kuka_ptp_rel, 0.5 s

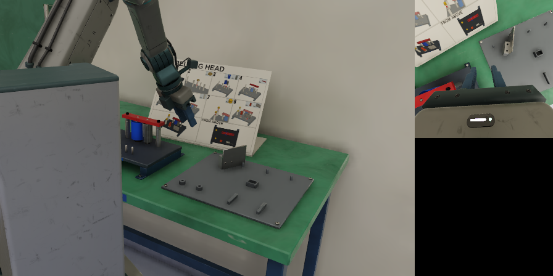R joints 85 27 31 111 -59 31 -105, 293 -516 142, 3 -50 -87, -100 -5 0, 34. Torso joints 532. Base. Camera -563 118 497, 72 -60 -36, -62 -78 5

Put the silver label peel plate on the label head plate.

PTP_REL {A1 5.13, A2 7.79, A3 -4.50, A4 -7.88, A5 -2.25, A6 -0.84, A7 -0.69}
SET_torso({t1 -0.8})
